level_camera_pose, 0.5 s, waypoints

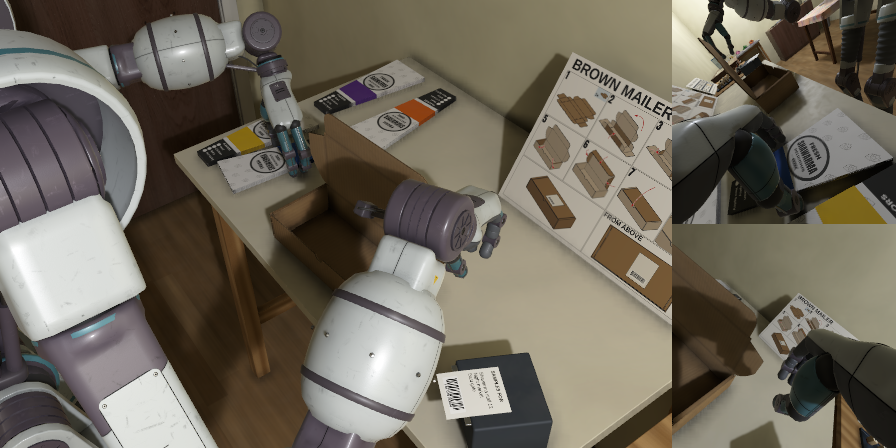R 143 778 767, 10 99 14, 60 -17 79, 26, tips 21 35 153, 30 81 154, 6 82 155. L -170 942 1259, 1 100 -1, -43 2 90, 92, tips 21 -1 153, 30 -113 155, 5 -114 154. Base. Camera 1762, -5 67 74, 100 7 0
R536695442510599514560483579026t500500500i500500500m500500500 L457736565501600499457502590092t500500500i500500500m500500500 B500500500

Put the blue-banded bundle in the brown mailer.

Rm500499499 L457736565501600498459502591062t502467499i500525499m501518499
